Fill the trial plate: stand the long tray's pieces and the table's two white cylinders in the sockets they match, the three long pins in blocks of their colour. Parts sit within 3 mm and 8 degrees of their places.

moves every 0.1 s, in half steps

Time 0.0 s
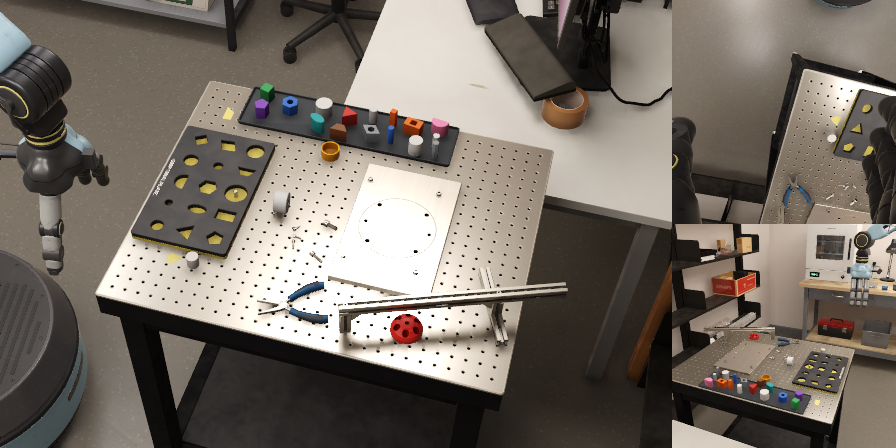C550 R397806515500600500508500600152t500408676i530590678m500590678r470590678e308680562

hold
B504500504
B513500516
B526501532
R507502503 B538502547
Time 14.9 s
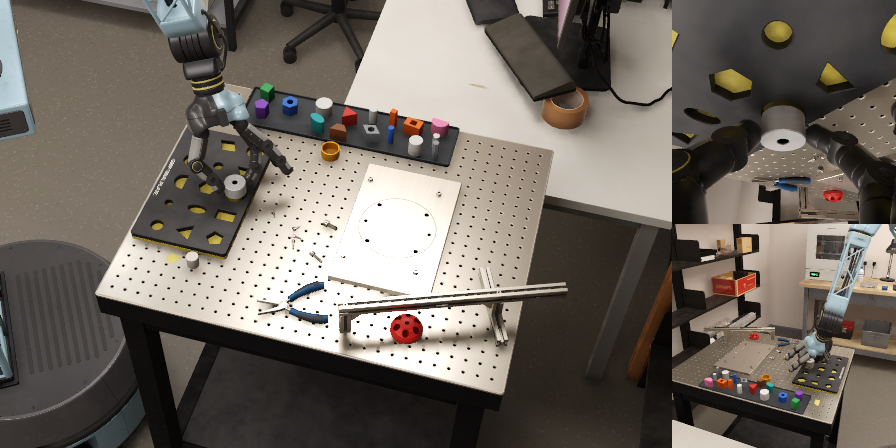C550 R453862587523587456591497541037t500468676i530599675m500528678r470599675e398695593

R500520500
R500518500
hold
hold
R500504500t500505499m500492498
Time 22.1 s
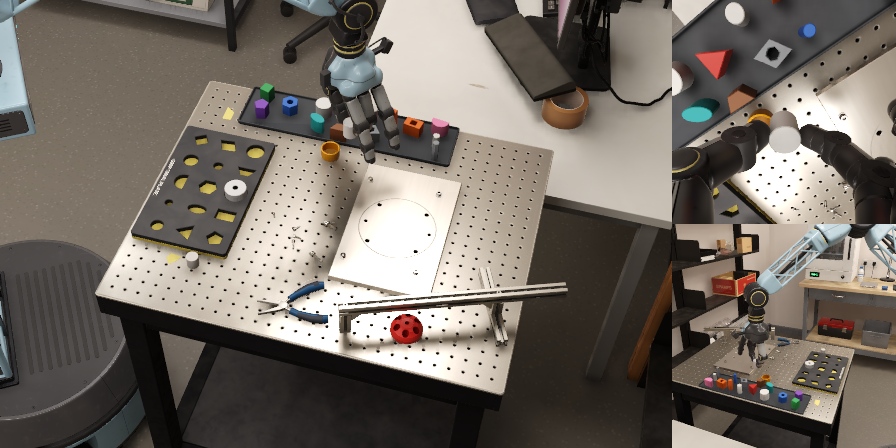C550 R506849614503600497561495421023t500476675i530597676m500523677r470598675e415713585

R390498490500496502500r500497501e439442490
R390498490500496502500e440446494
R390500490500496502500i500498500e438448497
R387498489500496502500e438450499
R387498489500496502500e439454501
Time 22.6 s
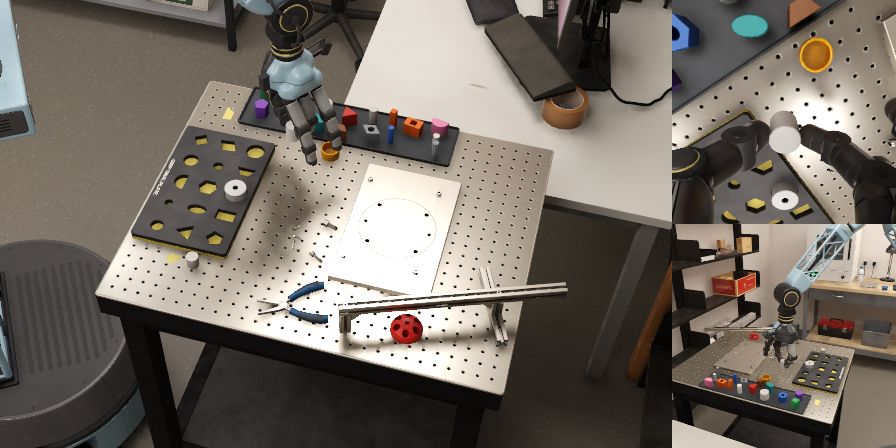C550 R478849611504600497565495424023t500476675i530594676m500523677r470595676e399698584

R390498490500496502500e437456503
R390500490500496502500e438458505
R390500490500494502500e438460507
R390498490e437460509
R390502490500496502500e439466513
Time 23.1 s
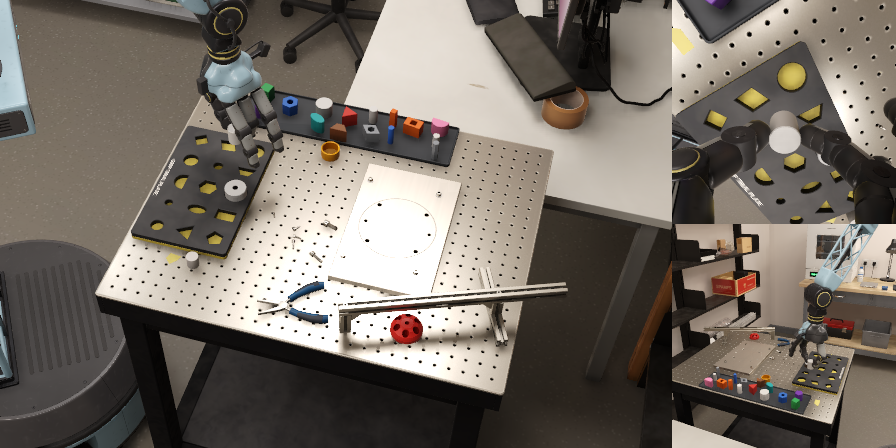C550 R450849609504600497568495427023t500476675i530594676m500523677r470595676e382687587

R392508490500496502500e446470513
R406526491500496502500e471484510
R435546493500496502500e511502506
R465552497e535516503
R487538499e533516503
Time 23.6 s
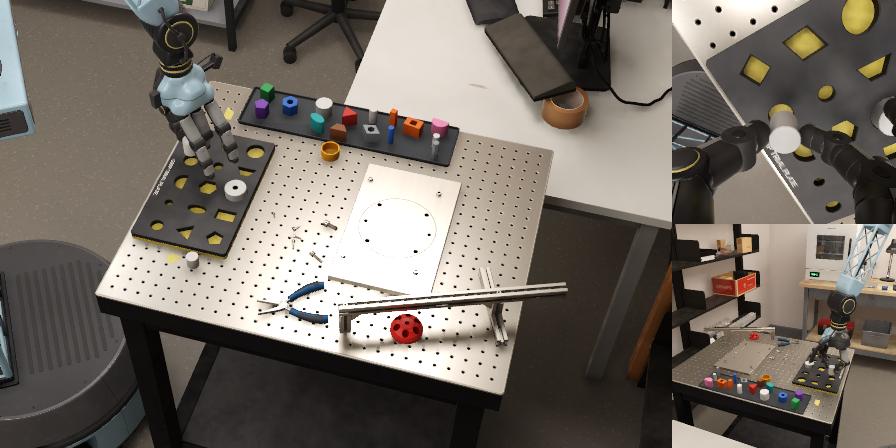C550 R430857607503600497570496429023t500476675i530594676m500523677r470595676e379685589

R496518499498500500500e517510503
Re507504503
hold
hold
hold
R502506502
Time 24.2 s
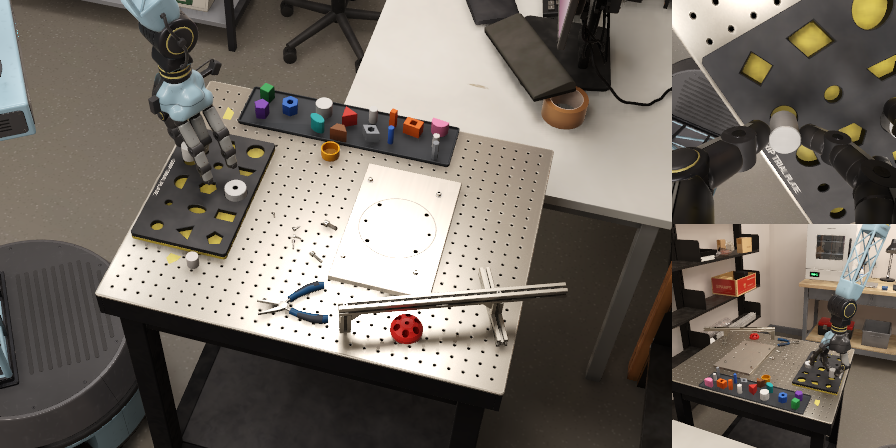C550 R429859607503600496570495429023t500476675i530594676m500523677r470595676e381686590

R504512501
R502514502
R502512500
R500512498
R500514500
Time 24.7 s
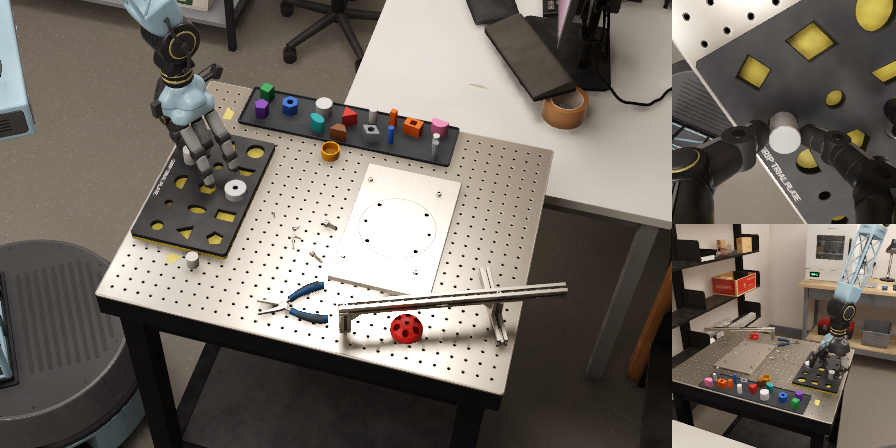C550 R430862607503600497570496429023t500476675i530594676m500523677r470595676e384687590

hold
R500504500500500498500
hold
hold
Rt500505499m500492498
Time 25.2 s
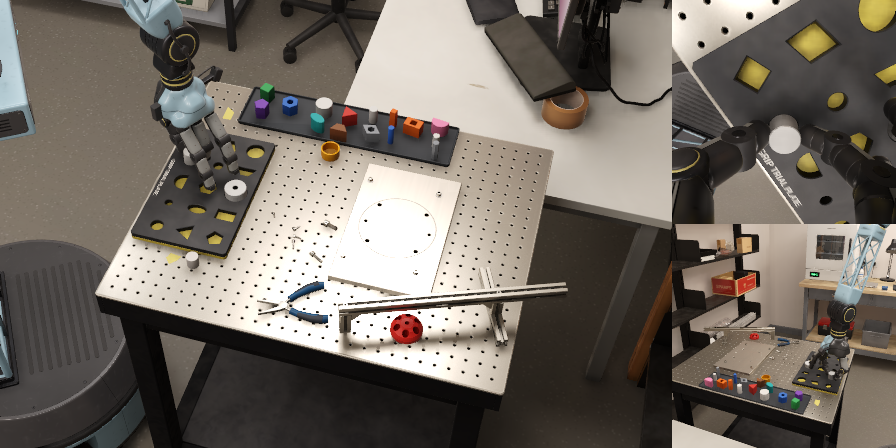C550 R430864607504600496570495429023t500476675i530594676m500523677r470595676e386688591

Rt500502499m500497499
Rt500499500m500501500
hold
Rt500499500m500501500
Rt500499500
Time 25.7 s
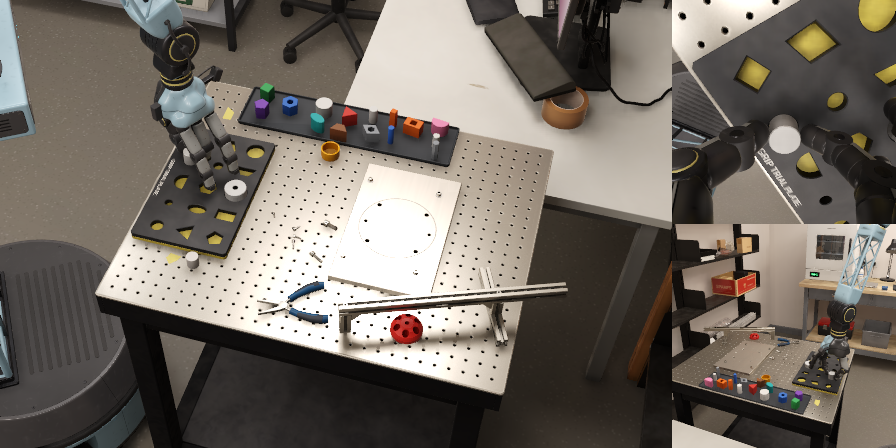C550 R430863607504600496570495429027t500475676i530594676m500525678r470595676e385688591

Rt500496500i500504498m500503500r500504498
Rt500494500m500504500
Rt500495500i500508496r500508496
Ri500514493r500516491
R500498500i500520488r500520488
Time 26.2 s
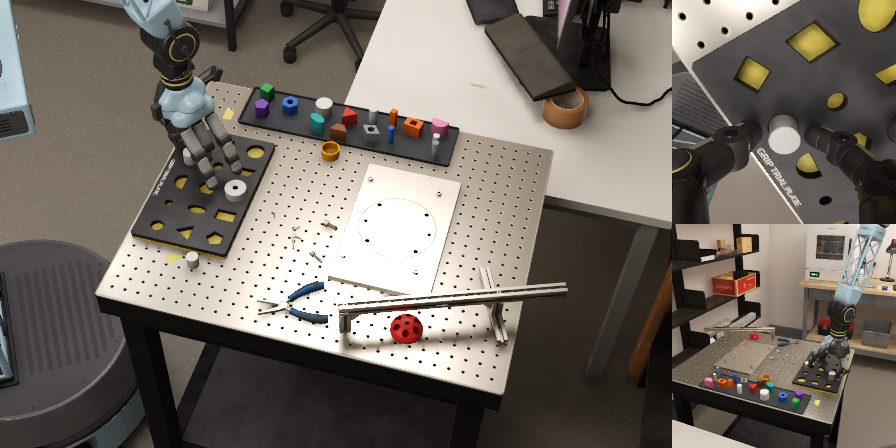C550 R430864607504600496570495429036t500469676i530606670m500528678r470608669e386688591

R500490500r500518488
R500480500i500512491r500511491
R498466500i500509493r500506495
R504456499t500502500i500507495m500499500r500504496
R525452503500494500500t500505500m500496500
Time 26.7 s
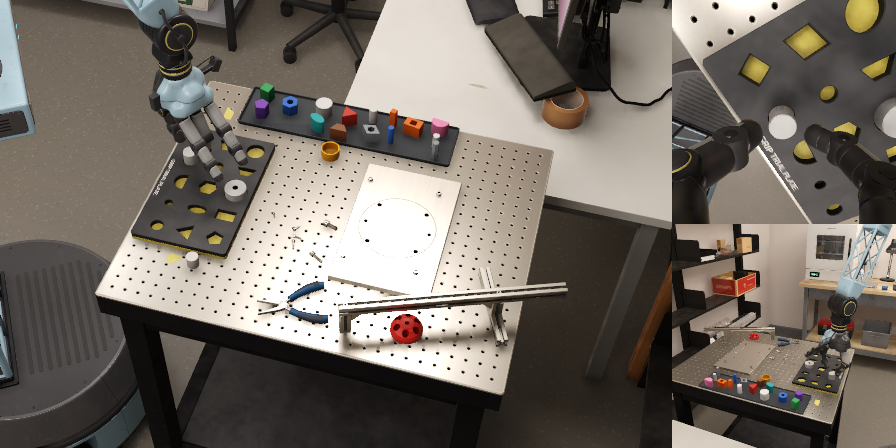C550 R430856607504600496570494429035t500470676i530625657m500528678r470623658e379685591

R555456507500488502500e486498472
R584474511500484502500t500504500m500496500
R602490509502484502500t500503499i500500499m500496499r500503497
R609500512502484500500t500501500i500501499m500499500r500505496
R611500512500482500500t500501500m500499500e562542475
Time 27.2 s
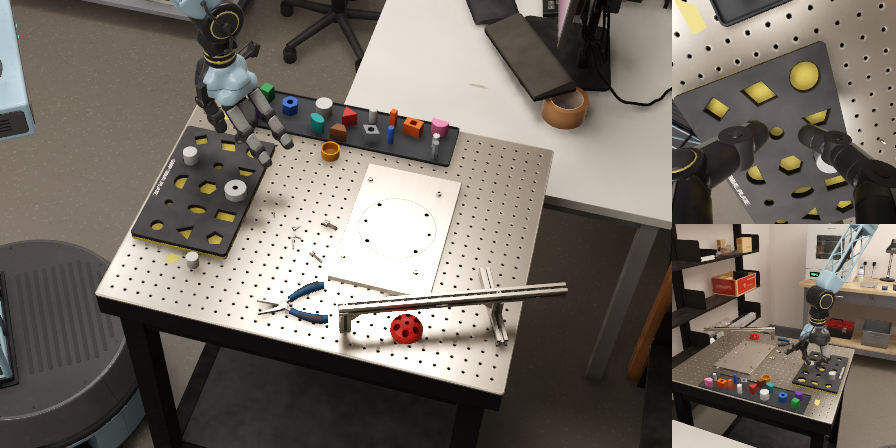C550 R453851610503600497579496439026t500474675i530621660m500523677r470621661e384689584

R609500512500482498500t500504499i500502499m500495499r500503497e563546477
R611502513500482498500t500500501i500503497m500500501r500503497e561548479
R611502513500484498500t500503499i500501499m500496499r500502498e560548483
R609500514500482498500t500499501i500502498m500502501
R609500512500482498500r500505496
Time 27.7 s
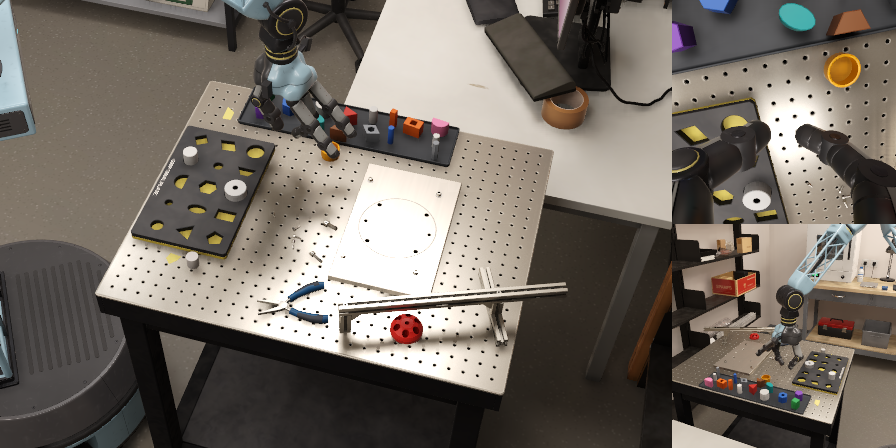C550 R481851613504600498588496453022t500476676i530624658m500521678r470620661e400701579

R609500512500482498500
R611500512500484498500e560560494
R611500512500484498500e560562494
R609502512500482498500e559564500
R609500514500482498500e559566506
